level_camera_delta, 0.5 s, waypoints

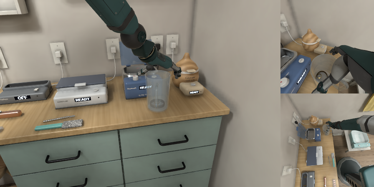R 59 270 682, -14 85 51, 99 10 10, 96, tips 15 -28 114, 21 120 115, 4 123 115. Camera 1198, -2 46 89, 100 4 0

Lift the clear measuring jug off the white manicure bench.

R500513505500500500500t500505503i500495504m500492505
